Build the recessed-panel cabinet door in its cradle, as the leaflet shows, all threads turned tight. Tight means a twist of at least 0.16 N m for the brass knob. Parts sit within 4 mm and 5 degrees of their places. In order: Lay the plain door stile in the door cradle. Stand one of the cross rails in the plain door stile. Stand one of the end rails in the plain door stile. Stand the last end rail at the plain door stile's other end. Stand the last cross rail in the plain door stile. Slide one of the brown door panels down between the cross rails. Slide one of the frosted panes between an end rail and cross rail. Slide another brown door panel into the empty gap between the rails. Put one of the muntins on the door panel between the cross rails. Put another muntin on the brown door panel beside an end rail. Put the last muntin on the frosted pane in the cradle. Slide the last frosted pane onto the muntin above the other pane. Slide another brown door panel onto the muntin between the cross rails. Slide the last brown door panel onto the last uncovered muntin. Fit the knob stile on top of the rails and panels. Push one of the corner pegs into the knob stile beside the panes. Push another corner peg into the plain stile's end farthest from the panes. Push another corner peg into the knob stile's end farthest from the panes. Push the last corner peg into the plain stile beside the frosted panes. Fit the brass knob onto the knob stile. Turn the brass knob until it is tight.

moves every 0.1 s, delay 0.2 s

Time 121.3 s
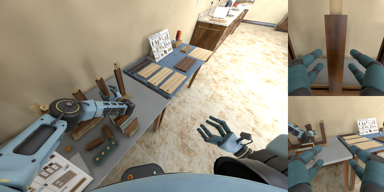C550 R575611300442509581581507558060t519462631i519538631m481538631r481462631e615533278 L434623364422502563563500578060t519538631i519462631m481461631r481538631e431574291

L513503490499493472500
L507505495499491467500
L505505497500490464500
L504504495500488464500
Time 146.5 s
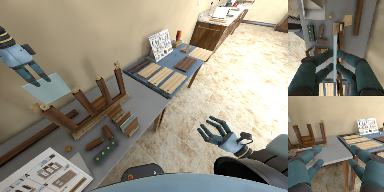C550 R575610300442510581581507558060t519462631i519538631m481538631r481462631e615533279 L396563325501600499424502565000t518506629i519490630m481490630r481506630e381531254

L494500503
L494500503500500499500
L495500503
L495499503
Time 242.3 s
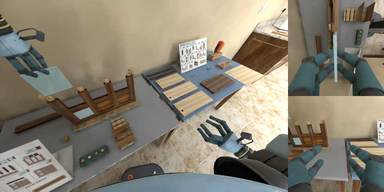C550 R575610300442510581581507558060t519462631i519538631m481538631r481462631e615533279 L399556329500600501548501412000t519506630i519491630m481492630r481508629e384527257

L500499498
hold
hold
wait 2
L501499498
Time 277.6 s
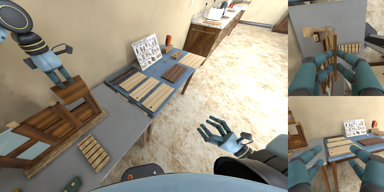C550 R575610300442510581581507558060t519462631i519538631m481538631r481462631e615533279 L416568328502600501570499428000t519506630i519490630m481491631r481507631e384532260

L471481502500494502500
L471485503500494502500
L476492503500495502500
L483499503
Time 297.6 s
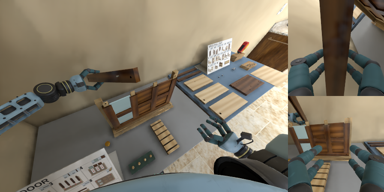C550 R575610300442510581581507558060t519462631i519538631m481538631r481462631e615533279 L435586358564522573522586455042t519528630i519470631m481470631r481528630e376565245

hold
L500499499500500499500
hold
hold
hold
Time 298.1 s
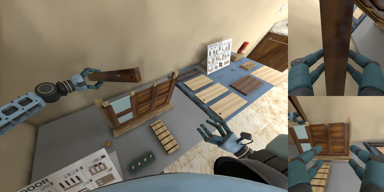C550 R575610300442510581581507558060t519462631i519538631m481538631r481462631e615533279 L436586358564521574522587456042t519528630i519470631m481470631r481528630e377566245

B499499503
B496497511
B491494523
B485491535
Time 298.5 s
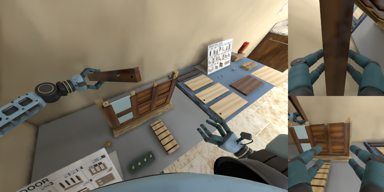C550 R575610300442510581581507558060t519462631i519538631m481538631r481462631e616533278 L436586358564521574523587456042t519528630i519470631m481470631r481528630e377566246

B481488545
B477486555
B474484564
B472481570
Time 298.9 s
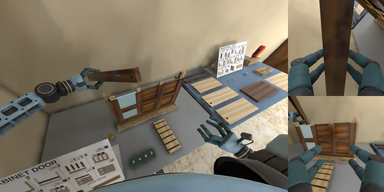C550 R575610299442510581581507558060t519462631i519538631m481538631r481462631e616533277 L436586358564521574522587456042t519528630i519470631m481470631r481528630e376566248

B470479574
B469479578
B469479579
B469479577
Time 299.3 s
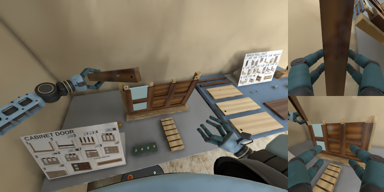C550 R575610300442510581581507558060t519462631i519538631m481538631r481462631e616533277 L436586358564521574523587456042t519528630i519470631m481470631r481528630e376566250

B470480574
B472481570
B475483563
B478486554
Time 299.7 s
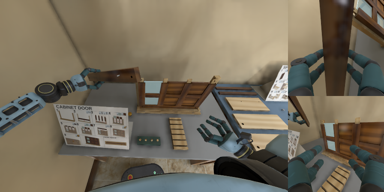C550 R575610300442510581581507558060t519462631i519538631m481538631r481462631e616533278 L436586358564521574523587456042t519528630i519470631m481470631r481528630e376567250

B482489545
B486491534
Lt500474491i500543479m500544478r500461482 B491494523
B496497511
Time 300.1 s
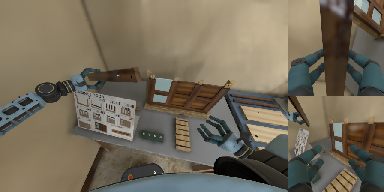C550 R575610300442509581581507558060t519462631i519538631m481538631r481462631e615533279 L436586359564521574522587456042t519528630i519470631m481470631r481528630e376567248

hold
hold
hold
hold
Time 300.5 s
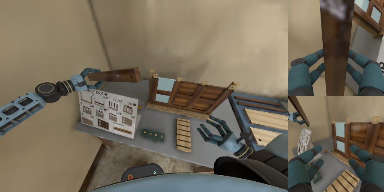C550 R575610300442510581581507558060t519462631i519538631m481538631r481462631e615533279 L436586358564521574522587456042t518528630i519470631m481470631r481528630e376567245

hold
hold
hold
hold
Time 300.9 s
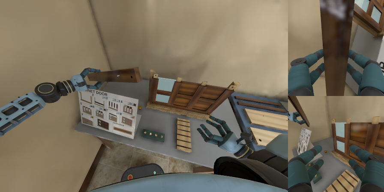C550 R575610300442510581581507558060t519462631i519538631m481538631r481462631e615533279 L436586358564521574522587456042t518528630i519470631m481470631r481528630e376566245

L506499500501501500500
L515499502502501500500
L529500503504501500500
L542501504507501500500
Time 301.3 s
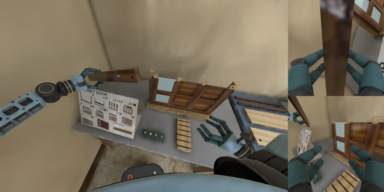C550 R575610300442510581581507558060t519462631i519538631m481538631r481462631e615533279 L437586358565520573522587456042t518528630i519470631m481470631r481528630e377567245

L555503502511499501500
L565504499514498501500
L572505494516495501500e518508532
L575505490517493502500e522508536
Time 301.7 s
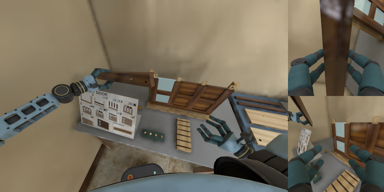C550 R575610300442510581581507558060t519462631i519538631m481538631r481462631e615533279 L451587360564514575521591465042t518528630i519470631m481470631r481528630e379570251

L575505486516491502500
L575505484515490503500
L574505480513488503500
L573505477511486504500
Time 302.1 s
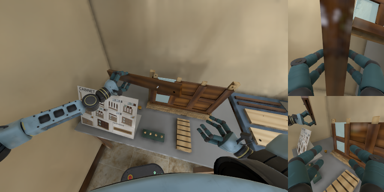C550 R575610300442510581581507558060t519462631i519538631m481538631r481462631e615533279 L476588358558500582521597485042t518528630i519470631m481470631r481528630e386573262

L570509473507485506500
L567513470503483508500
L561519469500483509500
L553523471498484510500
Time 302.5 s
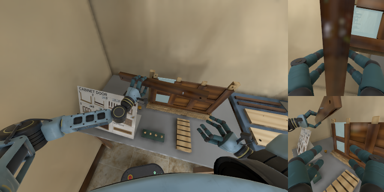C550 R575610300442510581581507558060t519462631i519538631m481538631r481462631e615533279 L501591351544493589516599500042t518528630i519470631m481470631r481528630e402581275

L542524477498486509500
L530521484498489508500
L518517492
L509511498499497502500
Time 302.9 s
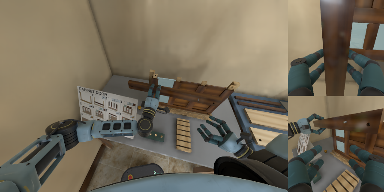C550 R575610300442510581581507558060t519462631i519538631m481538631r481462631e615533279 L517599343527498596504600501042t518528630i519470631m481470631r481528630e425591281

L503506501
hold
hold
hold
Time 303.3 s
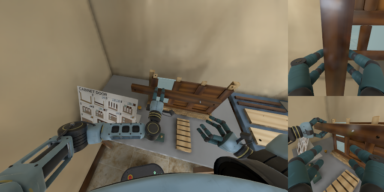C550 R575610300442510581581507558060t519462631i519538631m481538631r481462631e615533279 L521603343523500597500600500042t518528630i519470631m481470631r481528630e433594280

hold
hold
hold
L498498499
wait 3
R505498500501503499500i500499500r500501500
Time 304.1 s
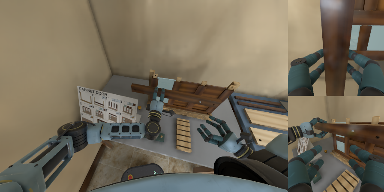C550 R575610300442510581581507558060t519462631i519538631m481538631r481462631e615533279 L521603343523500597500600500042t518528630i519470631m481470631r481528630e433594280

R512497503502507499500t500505500i500492500m500492500r500508500
R524495508503514499500t500503500i500498500m500497500r500503500
R535494512504521499500t500507500i500490499m500490499r500510499
R546493517505528500500t500499500i500501500m500501500r500498500
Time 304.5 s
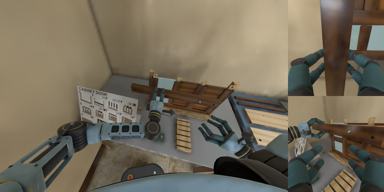C550 R577610301446509584584506554054t519464631i519535631m481535631r481465631e615533278 L521603343523500597500600500042t518528630i519470631m481470631r481528630e433594280

R554493521506532501500t500499500i500502500
R557492523507535504500
R557491524508536508500r500498500e506503489
R554490524509536511500
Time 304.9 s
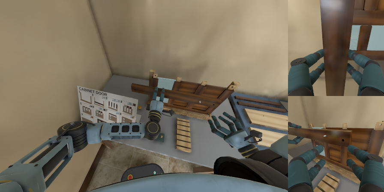C550 R594608308474504596596504526052t519465631i519534631m481534631r481466631e616533275 L521603343523500597500600500042t518528630i519470631m481470631r481528630e433594280

R550488525510534514500
R543485525512533516500
R537483526513531518500
R530481525514530520500
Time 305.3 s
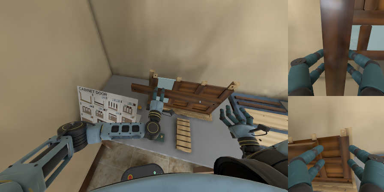C550 R613604317514493599598516488054t519465631i519535631m481535631r481465631e618533271 L521603343523500597500600500042t518528630i519470631m481470631r481528630e433594280

R525479524514529521500
R520475523514529522500
R517472523513528523500
R512471522511527524500
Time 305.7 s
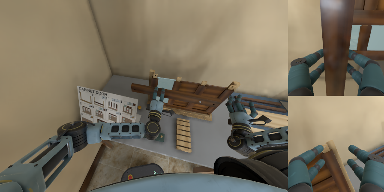C550 R625598326549485586582541460054t519465631i519535631m481535631r481465631e620534267 L521603343523500597500600500042t518528630i519470631m481470631r481528630e432594280

R509472521509526526500
R503476519505524528500
R498482517501521530500
R490488514497517531500
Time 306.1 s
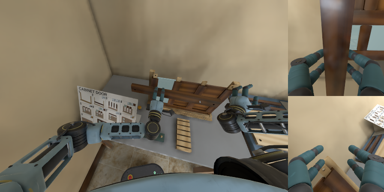C550 R630589333576494564551566445054t519465631i519535631m481535631r481465631e621533263 L521603343523500597500600500042t518528630i519470631m481470631r481528630e433594280

R484492511495514533500
R476495509493510534500
R470495508492506535500
R462495507492502536500 Lm499544477
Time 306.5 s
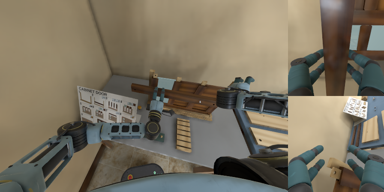C550 R627586338584526547512576436054t519465631i519535631m481535631r481465631e622534260 L521603343523500597500600500042t518528630i519470631m481470631r481528630e433594280

R457493506492498536500
R450493503492495536500
R446493501491492536500
R441494498491489535500
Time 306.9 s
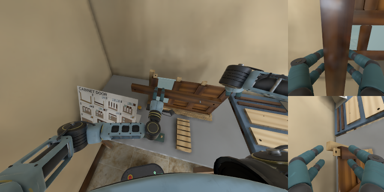C550 R614585341567563540480567429054t519465631i519535631m481535631r481465631e623537258 L521603343523500597500600500042t518529630i519470631m481470631r481528630e433594280

R438495496491488535500
R435496494490487534500
R432496494489487532500
R430496496487487529500e489562542
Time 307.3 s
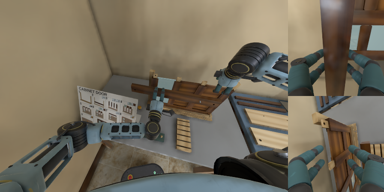C550 R594584340531587538465548419054t519465631i519535631m481535631r481465631e624541259 L521603343523500597500600500042t518529630i519470631m481470631r481528630e433594280

R428497498485488524500e475569559
R426496500483489517500e462554569 Le501497502
R424493502482490509500e454527572
R427492503483492500500e452502567
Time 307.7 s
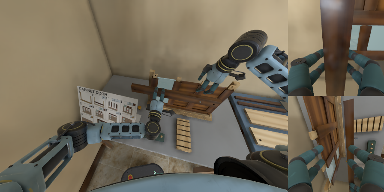C550 R570583339496597526466523409054t519465631i519535631m481535631r481465631e621558271 L521603343523500597500600500042t518529630i519470631m481470631r481528630e432594280

R435494503485493495500e452488558
R450499502489495492500e460484543
R465504502492497493500e471486528
R480508500496498495500e485490514
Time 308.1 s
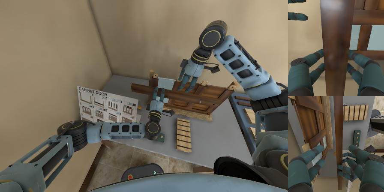C550 R546581340493600505474503403054t519465631i519535631m481535631r481465631e605564293 L521603343523500597500600500042t518529630i519470631m481470631r481528630e433593280

R491509499e495493505
hold
R499503499500500500500
R498500499
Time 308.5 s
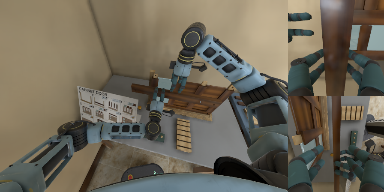C550 R540584340499600499477499403054t519465631i519535631m481535631r481465631e598559300 L521603343523500597500600500042t518529630i519470631m481470631r481528630e433593280

hold
hold
hold
hold
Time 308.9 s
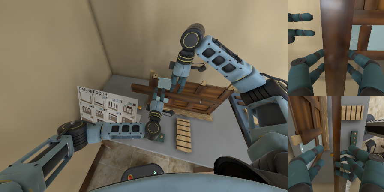C550 R540585340499600499477499403054t519465631i519535631m481535631r481465631e598559300 L521603343523500597500600500042t518529630i519470631m481470631r481528630e433593280

hold
R499499497
hold
hold
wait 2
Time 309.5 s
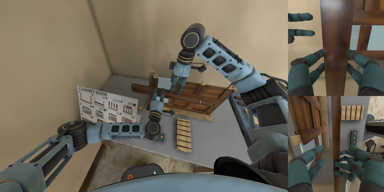C550 R540584340499600499477499403054t519465631i519535631m481535631r481465631e598559300 L521603343523500597500600500042t518529630i519470631m481470631r481528630e433593280

R499502498t500505500i500495500m500495500r500505500
R498506498e503499498
R499514498t500505500i500495500m500495500r500505500e506496496
R499520498501500500500t500505500i500495500m500495500r500505500e507496495
R499526498t500505500i500495500m500495500r500505500e508497494
R499527498t500505500i500495500m500495500r500505500
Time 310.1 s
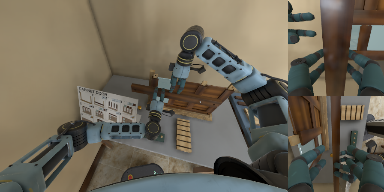C550 R539587340499600499477499403045t519469631i519531631m481531631r481469631e599559300 L521603343523500597500600500042t518529630i519470631m481470631r481528630e433593280

R499525498t500505500i500495500m500495500r500505500
R499520498t500505500i500495500m500495500r500505500
R499512498t500504500i500495500m500494500r500505500 Lt500474492i499543478m499544477r499461483
R499506499t500504500i500495500m500494500r500505500
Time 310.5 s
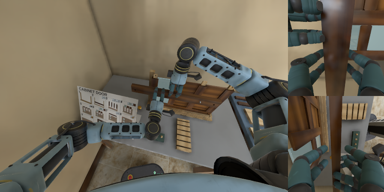C550 R539596340499600500477499403034t519475631i519526631m481526631r481474631e601559298 L521603343523500597500600500042t518529630i519470631m481470631r481528630e433593280

Rt500504500i500495500m500495500r500505500
Rt500504500i500495500m500495500r500505500 Li499542479m499543477r499460482
Rt500504500i500495500m500495500r500505500
Rt500504500i500495500m500499500r500505500
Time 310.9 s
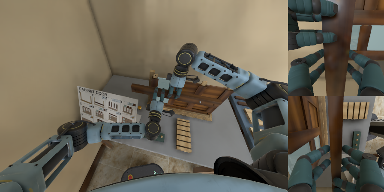C550 R539599340499600500477499403023t519481631i519520631m481520631r481480631e601560297 L521603343523500597500600500042t518529631i519471631m481471631r481529631e433593280

Rt500501500i500499500m500497499r500501500
Rt500510496i500483493m500482492r500516493
Rt500520490i500469483m500467482r500530483
Rt500527485i500461474m500460474r500539475
L499499498500500500500t500486497i499523493m499524492r499478494
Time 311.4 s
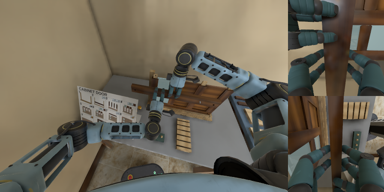C550 R539599340499600500477499403018t519483631i519517631m481517631r481483631e601560297 L521603343523500597500600500042t518529631i519471631m481471631r481529631e433593280

Rt500525486r500537476 Lt500501500i500500501m500499500r500499500
Lt500502500i500498500m500498500r500502500
Lt500504500i500496500m500496500r500504500
Lt500509500i500490500m500490500r500510500
Lt500511500i500489500m500490500r500511500
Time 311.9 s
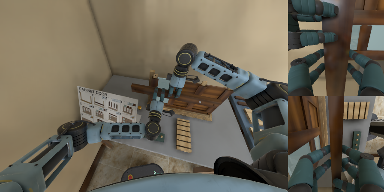C550 R539600340499600500477499403015t519485630i519516631m481516631r481485630e602560297 L521603343523500597500600500046t518532631i519469631m481468631r481531631e433593280

Lt500507500i500492500m500493500r500508500
Lt500502500i500497500r500503500
hold
hold
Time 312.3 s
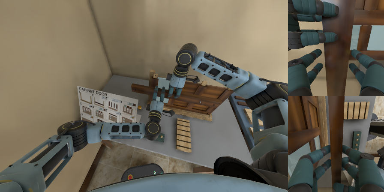C550 R539600340499600500477499403015t519485630i519516631m481516631r481485630e602560297 L521603343523500597500600500066t518542631i519460631m481460631r481541631e433593280

R500498499 L498500495
R500498501 L496499489
R500495503 L490498479
R500488504 L482496468
R501476505 L474495462
